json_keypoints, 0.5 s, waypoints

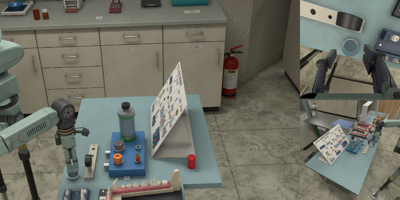R 532 20 84, 0 1 -100, 71 -70 0, 64. Base. Camera 1444 -910 1090, -43 75 -50, 87 49 -3
{"arm": {"points": [532.4, 19.7, 204.4, 502.5, 49.6, 84.6, 561.9, -9.0, 84.2]}, "base": [0.0, 0.0, 0.000]}

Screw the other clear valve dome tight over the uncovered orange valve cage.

{"arm": {"points": [531.3, 18.7, 159.6, 500.1, 46.2, 39.6, 562.0, -9.9, 39.7]}}
